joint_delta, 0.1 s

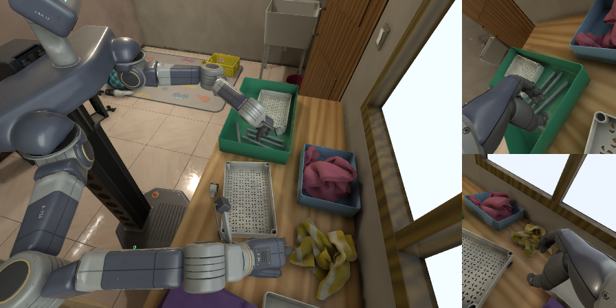R joints 62 91 -81 69 106 -57 0, 615 -331 227, 4 34 -94, 99 14 9, 52, tips 15 13 124, 24 80 125, 7 80 125, -10 40 66, -21 39 60. L joints 11 83 -80 62 43 -109 97, 603 143 144, -10 6 -99, -55 -84 0, 24, tips 15 -27 124, 24 -66 126, 7 -67 125, -10 -40 66, -21 -39 59. Torso joints 572. Base. Camera 547 -509 788, -7 64 -76, 99 12 1

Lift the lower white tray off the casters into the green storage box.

R500500500500500500500501t500499500i499500500m500500500r500500500l500500500 L477494485581492506548500t500499500r500500500l500500500 B500500500
